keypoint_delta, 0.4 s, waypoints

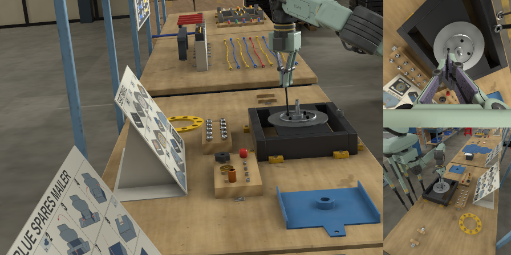R 246 432 1810, -3 100 0, 82 2 -57, 4. Base. Camera 614, -3 29 96, 100 9 0

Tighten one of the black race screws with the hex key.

R502500501504501474501501514
